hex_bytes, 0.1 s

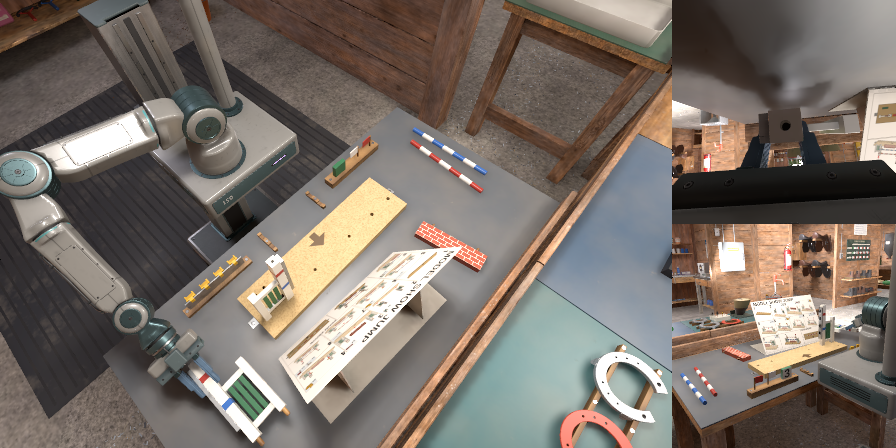R -317 860 77, 63 53 -56, 68 -2 74, 31. Base. Camera 1686, -3 87 49, 100 3 0

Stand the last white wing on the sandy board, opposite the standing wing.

72E83D7387E184B81CFEF800800800
